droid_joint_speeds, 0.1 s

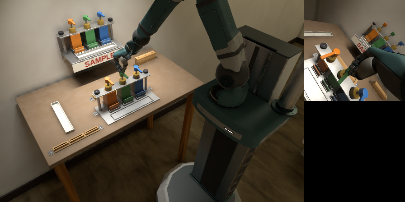R joints 72 24 122 -3 0, 233 -485 1047, 0 0 -100, 30 -95 0, 3, tips 16 38 124, 21 55 125, 4 56 125. Torso joints 751. Base. Camera 709 362 1720, -46 -58 -67, -79 61 2

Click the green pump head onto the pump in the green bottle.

[0.00, 0.00, 0.00, 0.00, 0.00, 0.96, 0.000, 0.000, 0.000, 0.000, 0.000, 0.000, 0.000, 0.000, 0.000, 0.000, 0.000, 0.000, 0.00]
